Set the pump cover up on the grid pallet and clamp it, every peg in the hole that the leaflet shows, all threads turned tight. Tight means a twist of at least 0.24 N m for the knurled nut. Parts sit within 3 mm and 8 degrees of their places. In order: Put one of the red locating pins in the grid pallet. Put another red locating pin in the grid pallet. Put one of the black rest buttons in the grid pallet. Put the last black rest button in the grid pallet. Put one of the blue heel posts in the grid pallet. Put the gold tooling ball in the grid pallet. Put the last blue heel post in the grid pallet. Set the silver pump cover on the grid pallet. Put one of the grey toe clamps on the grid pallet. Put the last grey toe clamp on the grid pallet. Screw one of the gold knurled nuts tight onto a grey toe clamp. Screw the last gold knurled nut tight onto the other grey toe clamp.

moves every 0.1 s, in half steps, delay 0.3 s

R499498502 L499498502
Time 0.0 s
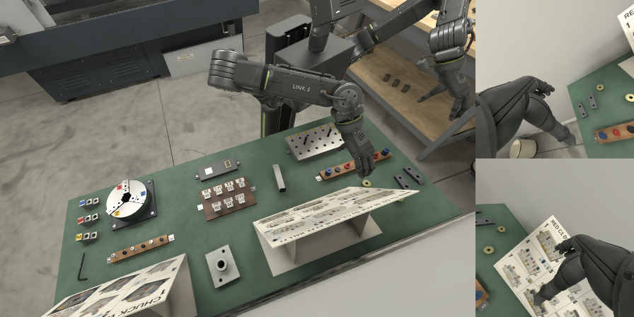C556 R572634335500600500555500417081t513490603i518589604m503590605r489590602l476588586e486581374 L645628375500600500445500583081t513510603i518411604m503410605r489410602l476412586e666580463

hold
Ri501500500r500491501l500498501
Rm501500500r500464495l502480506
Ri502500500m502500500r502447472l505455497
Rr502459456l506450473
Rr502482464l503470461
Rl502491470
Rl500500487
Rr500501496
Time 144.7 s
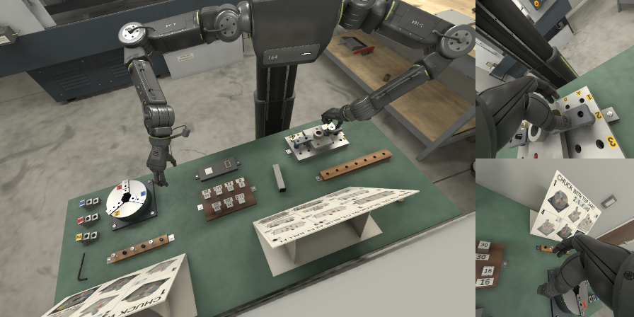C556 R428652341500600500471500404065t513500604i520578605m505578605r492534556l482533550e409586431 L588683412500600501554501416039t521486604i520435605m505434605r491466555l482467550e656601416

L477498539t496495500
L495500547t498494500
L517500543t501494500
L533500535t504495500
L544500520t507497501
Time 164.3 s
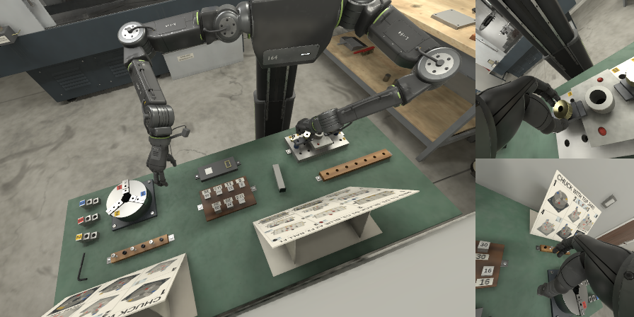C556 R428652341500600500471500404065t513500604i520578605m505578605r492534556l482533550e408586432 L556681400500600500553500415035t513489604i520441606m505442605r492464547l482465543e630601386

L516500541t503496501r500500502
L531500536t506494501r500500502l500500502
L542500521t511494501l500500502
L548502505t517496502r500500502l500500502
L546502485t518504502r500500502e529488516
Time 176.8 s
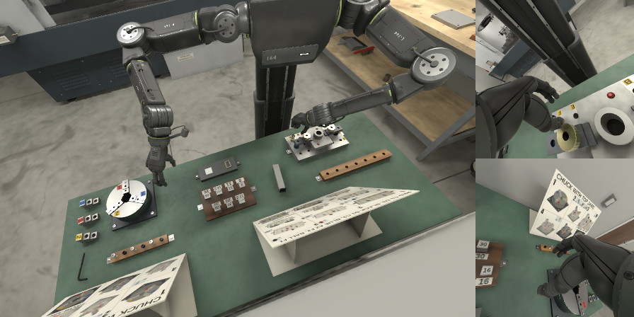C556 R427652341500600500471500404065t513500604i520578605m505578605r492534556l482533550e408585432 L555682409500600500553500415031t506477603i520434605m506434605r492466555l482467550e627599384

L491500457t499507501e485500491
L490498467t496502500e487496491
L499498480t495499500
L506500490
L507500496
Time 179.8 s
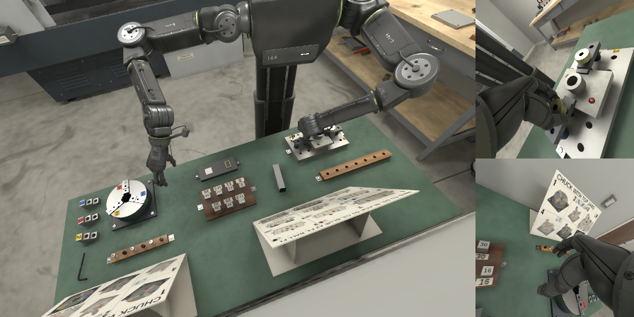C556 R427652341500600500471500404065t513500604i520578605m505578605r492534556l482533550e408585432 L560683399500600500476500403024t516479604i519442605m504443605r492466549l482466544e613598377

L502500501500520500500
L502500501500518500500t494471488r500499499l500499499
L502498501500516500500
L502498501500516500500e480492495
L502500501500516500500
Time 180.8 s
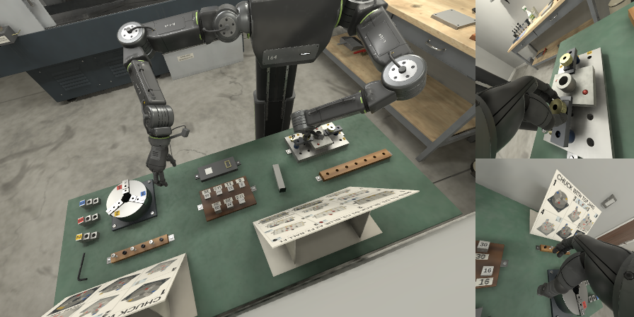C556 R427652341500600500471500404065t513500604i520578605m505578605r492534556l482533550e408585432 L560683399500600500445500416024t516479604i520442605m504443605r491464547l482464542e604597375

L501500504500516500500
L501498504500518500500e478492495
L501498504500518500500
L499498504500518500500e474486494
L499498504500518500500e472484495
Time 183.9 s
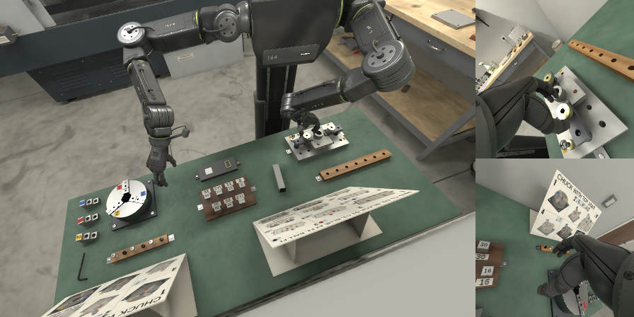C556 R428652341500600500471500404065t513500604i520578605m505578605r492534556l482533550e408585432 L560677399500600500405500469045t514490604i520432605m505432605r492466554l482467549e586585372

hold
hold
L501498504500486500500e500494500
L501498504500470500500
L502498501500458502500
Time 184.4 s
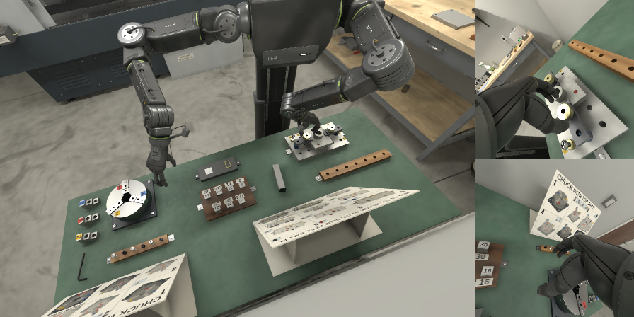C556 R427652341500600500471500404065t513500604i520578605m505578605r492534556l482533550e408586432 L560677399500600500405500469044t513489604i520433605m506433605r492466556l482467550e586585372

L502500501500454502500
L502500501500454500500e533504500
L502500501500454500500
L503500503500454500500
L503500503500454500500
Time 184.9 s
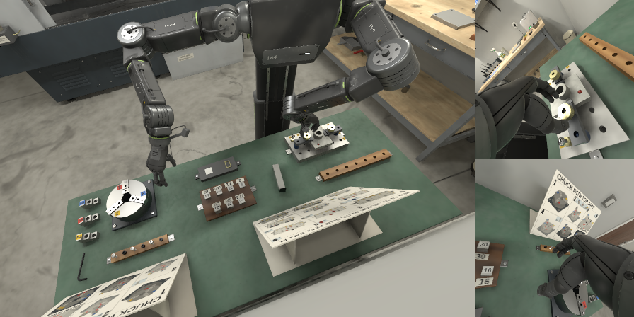C556 R427652341500600500471500404065t513500604i520578605m505578605r492534556l482533550e408585432 L560676399500600500416500446044t513489604i520433605m506433605r492467556l482467550e592585372

L502500501500456500500
L502500501500456500500e534506504
L500500502500454502500
L500500502500454500500
L500500502500454500500
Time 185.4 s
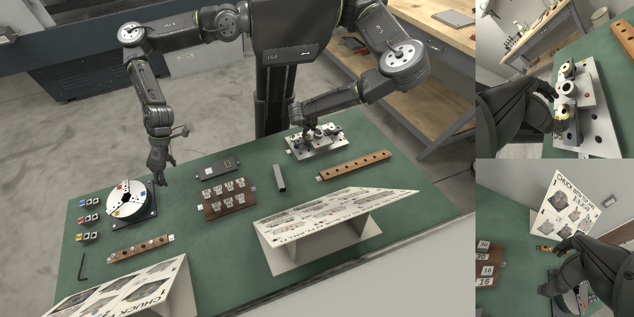C556 R427652341500600500471500404065t513500604i520578605m505578605r492534556l482533550e408585432 L560677399500600500439500421044t513489604i520433605m506433605r492467556l482467550e599586373

L502502501500454500500
L502502501500454500500
L502502501500456500500
L503500503500456500500
L503500503499454502500
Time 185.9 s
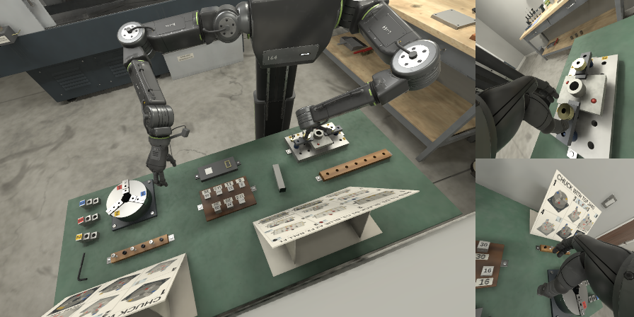C556 R427652341500600500471500404065t513500604i520578605m505578605r492534556l482533550e408585432 L559677399500600500466500406044t513489604i520433605m506433605r492467556l482467550e606588374

L503500503499454502500
L502500501500454502500
L502500501500456500500e546520521
L500502502500456500500
L502504501500462500500
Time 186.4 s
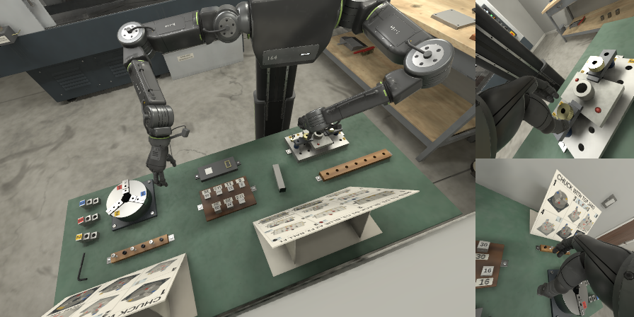C556 R427652341500600500471500404065t513500604i520578605m505578605r492534556l482533550e408585432 L560677399500600500500500400044t513489604i520433605m506433605r492467556l482467550e615589377

L500510502500468500500
L502522501500480500500
L503534503
L503528503
hold
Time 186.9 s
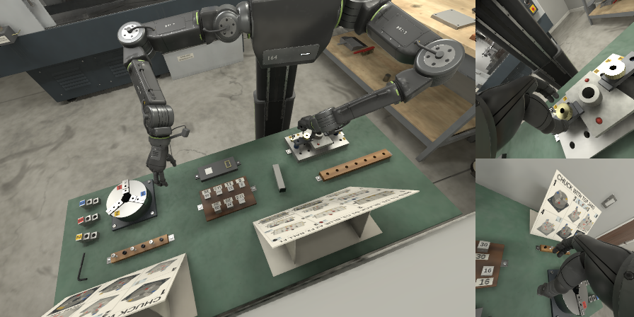C556 R428652341500600500471500404065t513500604i520578605m505578605r492534556l482533550e408585432 L560678399500600500531500405044t513489604i520433605m506433605r492467556l482467550e624592381

hold
hold
hold
L502502501t500495500i500505500m500505500
L502504501
L502504501t500495500i500505500m500505500
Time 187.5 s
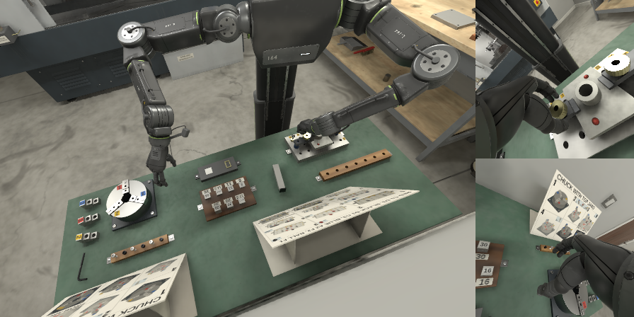C556 R427652341500600500471500404065t513500604i520578605m505578605r492534556l482533550e408585432 L560683399500600500535500406044t513489604i520433605m506433605r492467556l482467550e624596382

Lt500496500i500505500m500505500
Lt500496500i500504500m500505500
L500500502498502500500t500496500i500504500m500505500
L500500502500516500500t500496500i500499500m500501500
L502500501500530500500t500490498i499504499m500505498r500500499l500500499
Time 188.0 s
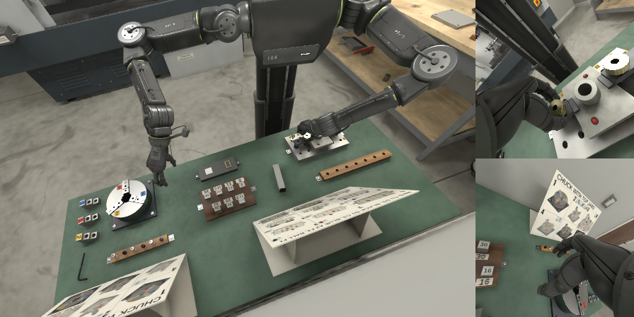C556 R427652341500600500471500404065t513500604i520578605m505578605r492534556l482533550e408585432 L560683399500600500534500406030t513483604i520440605m506440605r492467556l482467550e624596382

L502500501500540500500t501479494i498511498m499510496r500500497l500500498e465498484
L500500502500544500500t502470489i498515496m499515494l501500498
L500500502500546500500t502472489r500500497l501499498
L502500501500548500500t500471488i499516495m500515494l501499498
L503498503500548500500r500500498
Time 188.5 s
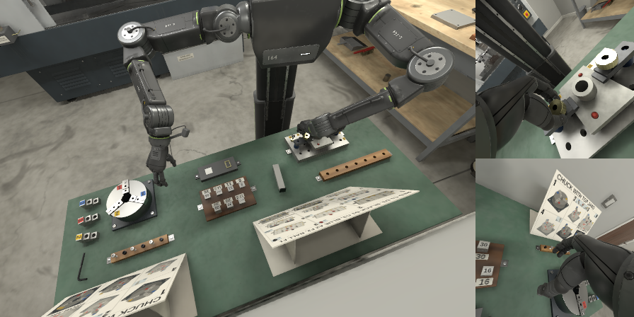C556 R427652341500600500471500404065t513500604i520578605m505578605r492534556l482533550e408585432 L560683399500600500514500401024t515479604i519442605m504443605r492467553l482467548e619596379

L505498503498546500500t496472489r500500498l500500498e459494485
L505498503500546500500
L505500503500546500500t492472489r500500498l500500498
L504500501500538500500
L500500502500528500500t490472488r500499498l500499498
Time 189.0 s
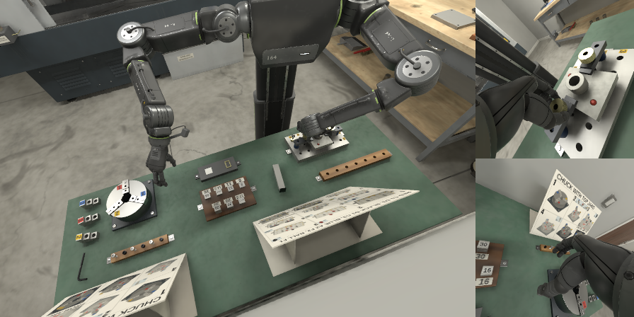C556 R427652341500600500471500404065t513500604i520578605m505578605r492534556l482533550e408585432 L559683399500600500483500401022t520478604i520442605m503445605r492467551l482466546e613596377

L500498502500520500500
L500498502498516500500t488473488m501514494
L500500502498516500500
L500500502500516500500t486473489r500499499l500499500
L500500502500498500500
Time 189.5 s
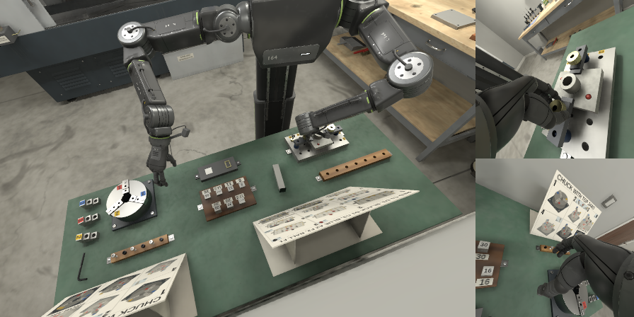C556 R428652341500600500471500404065t513500604i520578605m505578605r492534556l482533550e408585432 L560683399500600500461500408020t521477604i521444605m503444605r492466548l482466543e607596375

Lt485473488i498513496m502515494
hold
hold
hold
L501498504t489477491i498510497m501514495r500499500
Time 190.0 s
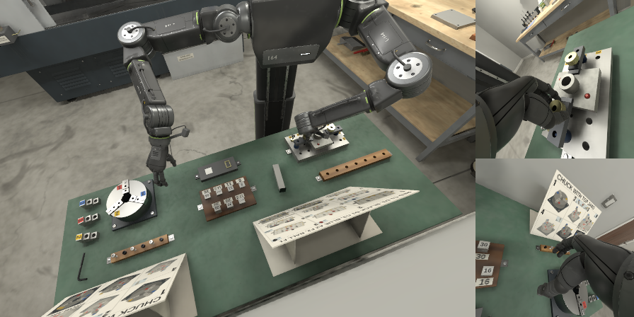C556 R428652341500600500471500404065t513500604i520578605m505578605r492534556l482533550e408585432 L560683399500600500459500409021t520477604i521444605m503444605r492465547l482465543e606596375

Lt494492498i499504499m501505498
L501496504t500501500i500499500m499500500r500501500
L500496502t500501500m500499500r500501500
L500496502t499501500i500498500m500498500
L500492502t499502500i500498500m500498500
L500480502t498505500i500495500m500495500r500500501l500500501
L505466503t495510500i500491500m501491500r500500503l500502502
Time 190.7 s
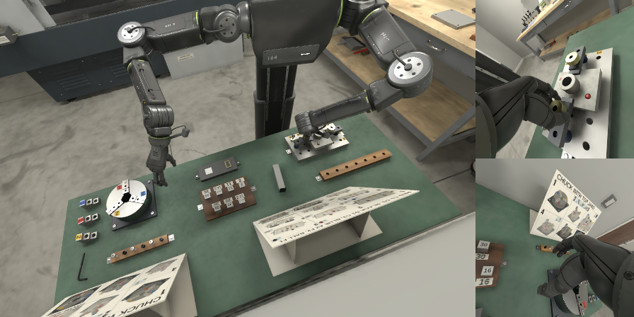C556 R427652341500600500471500404065t513500604i520578605m505578605r492534556l482533550e408585432 L560683399500600500459500409025t521479604i521442605m503441606r492465547l482465543e606596375

L519446503t494508500i500493500m501494500r500501503l501503503
L538430505t495504500i499496500r500501505l500501503e543444506
L559420504t497501500m501500499l500500503e554420509
L571420505t498500500r500500503l500500502e560408518
L576424506r499500503l501501503e564416527
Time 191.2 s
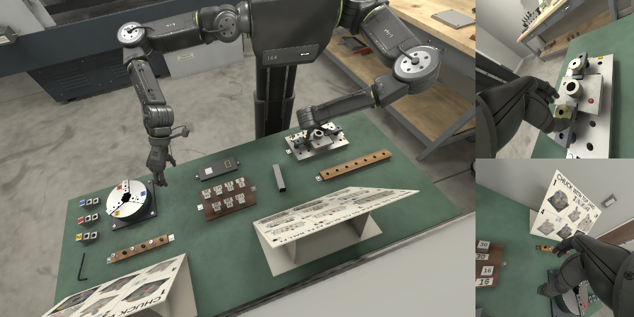C556 R427652341500600500471500404065t513500604i520578605m505578605r492534556l482533550e408585432 L561676399500600500459500409043t515488604i521433605m504433606r492466550l482467546e608592375

L572430507e564432534
L559444506r500500501
L543460506
L526478504
hold
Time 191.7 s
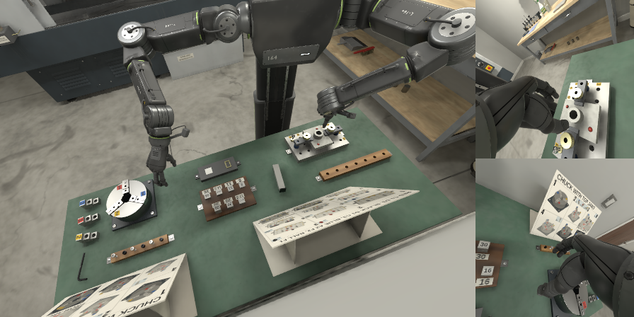C556 R428652341500600500471500404065t513500604i520578605m505578605r492534556l482533550e408585432 L576660400499600499459499409043t513489604i520433605m505433605r491466556l482468550e622575380

hold
hold
hold
hold
hold
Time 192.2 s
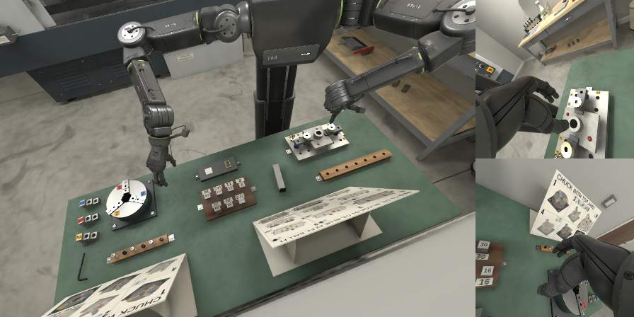C556 R427652341500600500471500404065t513500604i520578605m505578605r492534556l482533550e408585432 L580656400500600500459500409043t513489604i520433605m505433605r492466556l482468550e628571383

hold
hold
hold
hold
hold
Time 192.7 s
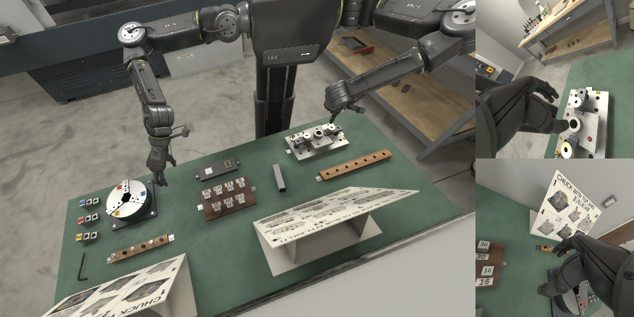C556 R427652341500600500471500404065t513500604i520578605m505578605r492534556l482533550e408585432 L580656400500600500459500409043t513489604i520433605m505433605r492466556l482468550e628571383

hold
hold
hold
hold
hold
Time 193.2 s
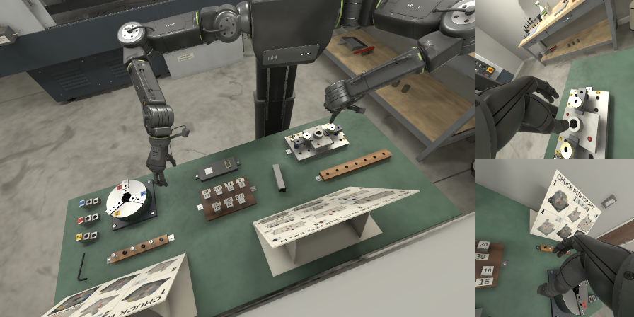C556 R427652341500600500471500404065t513500604i520578605m505578605r492534556l482533550e408585432 L580656400500600500459500409043t513489604i520433605m505433605r492466556l482468550e628571383

done
